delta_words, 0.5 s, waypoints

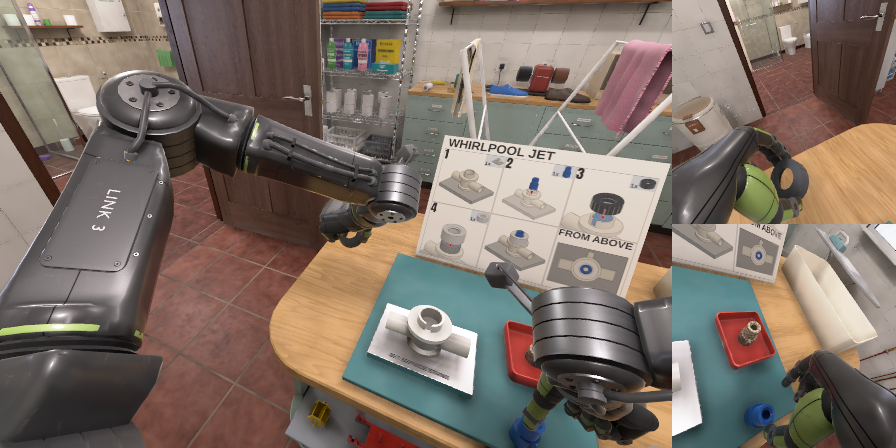R 275 407 172, -8 100 -4, 97 9 24, 33, tips 15 14 125, 15 79 126, 7 43 74, -10 40 66, -21 39 60. L 30 356 491, 18 91 39, 86 5 -50, 42, tips 14 -18 124, 23 -75 125, 6 -75 126, -10 -43 56, -22 -42 51. Base. Camera 489, 0 56 83, 100 0 0

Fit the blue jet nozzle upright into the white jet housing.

R right 8 up 1 tipaway 17 ccw 28 tipleft 8t500500500i500501500m500500500r500500500l500500499 L right 1 close 15t503462487i498520495m500520493r500500500l501501501 B500500500
